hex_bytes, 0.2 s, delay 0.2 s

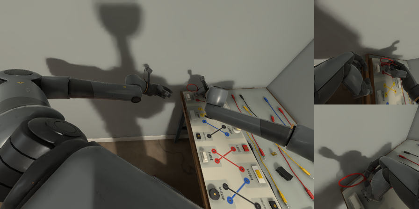R 229 521 493, -46 76 47, 80 13 58, 0, tips 17 35 108, 25 56 109, 6 45 63, -14 43 56. L 72 486 443, 90 29 -33, -9 -61 -78, 10, tips 17 -28 108, 26 -64 109, 6 -44 75, -13 -41 66. Base. Head 28 52. Camera 1392, -1 79 61, 100 2 0

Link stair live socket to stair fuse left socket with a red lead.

7F180280F800800800FFF8148417DA8007CB7D8800800800800800800806800800800800800E5D800800800800800800800800800800800800800800800800800
